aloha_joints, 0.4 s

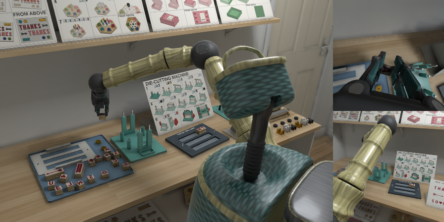R joints 127 21 40 81 -82 -64 -88, 957 -225 176, 40 -35 -85, -67 -74 -1, 26. Torso joints 528. Camera -225 672 914, 58 -68 -45, -75 -66 3
[2.222, 0.362, 0.690, 1.416, -1.425, -1.119, -1.532, 0.23, 0.528]

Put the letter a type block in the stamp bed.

[2.287, 0.434, 0.659, 1.553, -1.467, -1.113, -1.486, 0.00, 0.529]
